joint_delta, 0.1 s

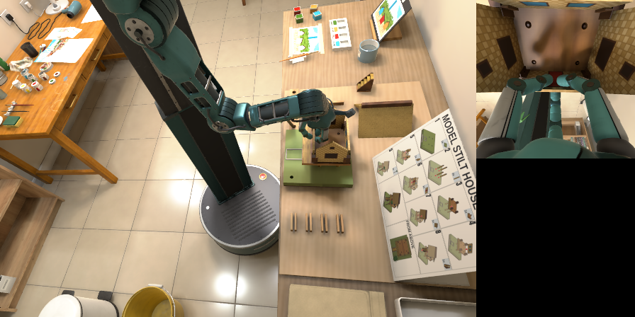R joints -51 9 103 36 -95 124, 256 315 165, -4 -6 -100, 44 -90 3, 11, tips 0 -15 151, 10 6 150, -14 8 152. Torso joints 834. Base. Camera 715 -32 975, -55 8 -83, 45 87 -20

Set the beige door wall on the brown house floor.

R500505524502477517522t500490501i513508502m492505500 B500500500
